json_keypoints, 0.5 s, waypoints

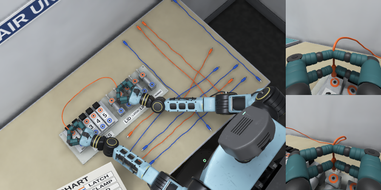R 661 14 113, 95 30 1, 30 -95 0, 0, tips 19 -5 108, 19 6 108, -19 10 108, -19 -8 108. L 703 305 112, 95 30 -1, 30 -95 -1, 0, tips 19 5 106, 19 -5 107, -19 -9 107, -19 11 108. Base. Camera 133 336 1703, 24 -22 -94, -77 -64 -4
{"right": {"points": [546.5, -21.9, 112.1, 658.0, 23.7, 113.5, 664.0, 4.6, 113.4], "thumb": [18.6, -5.4, 108.3], "index": [18.6, 5.5, 108.1], "middle": [-18.6, 9.8, 108.4], "ring": [-18.6, -8.3, 107.5]}, "left": {"points": [588.4, 268.0, 113.1, 705.7, 295.0, 112.2, 699.7, 314.0, 112.4], "thumb": [18.5, 5.2, 106.2], "index": [18.6, -5.0, 106.9], "middle": [-18.6, -8.7, 107.4], "ring": [-18.6, 11.2, 107.7]}, "base": [0.0, 0.0, 0.000]}

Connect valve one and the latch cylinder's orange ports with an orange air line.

{"right": {"points": [542.1, -22.5, 105.9, 653.5, 23.2, 106.9, 659.5, 4.1, 106.8], "thumb": [18.6, 7.4, 97.1], "index": [18.6, -12.5, 91.0], "middle": [-18.6, -8.2, 91.3], "ring": [-18.6, 8.8, 91.4]}, "left": {"points": [589.3, 265.5, 108.5, 706.8, 292.2, 107.6, 700.5, 311.8, 107.9], "thumb": [18.6, -4.5, 97.3], "index": [18.6, 10.3, 91.2], "middle": [-18.6, 8.1, 91.8], "ring": [-18.6, -6.2, 91.9]}, "base": [-0.1, 0.0, 0.000]}
